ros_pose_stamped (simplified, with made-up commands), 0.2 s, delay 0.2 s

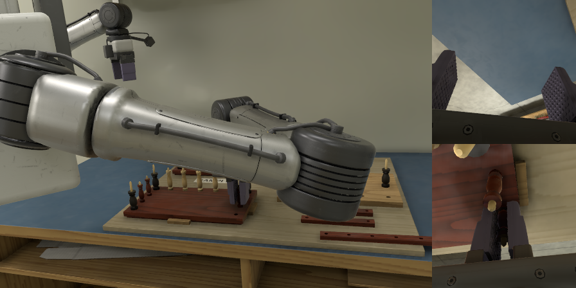R 398 -113 53, 0 0 -100, 71 -71 0, 11. L 321 404 293, 0 0 -100, 0 -100 0, 94. Base. Camera 24 -777 379, 43 86 -26, 88 -46 -8
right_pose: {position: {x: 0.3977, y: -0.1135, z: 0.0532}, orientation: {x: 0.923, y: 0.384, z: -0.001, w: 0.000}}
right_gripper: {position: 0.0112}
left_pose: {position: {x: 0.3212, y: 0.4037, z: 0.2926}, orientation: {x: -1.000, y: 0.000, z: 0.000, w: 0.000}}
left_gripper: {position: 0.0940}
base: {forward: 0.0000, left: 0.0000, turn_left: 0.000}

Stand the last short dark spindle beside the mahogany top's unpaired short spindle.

right_pose: {position: {x: 0.3978, y: -0.1134, z: 0.0515}, orientation: {x: 0.924, y: 0.383, z: -0.001, w: 0.001}}
right_gripper: {position: 0.0262}
left_pose: {position: {x: 0.3213, y: 0.4037, z: 0.2925}, orientation: {x: -1.000, y: 0.000, z: 0.000, w: 0.000}}
base: {forward: 0.0001, left: 0.0000, turn_left: -0.001}
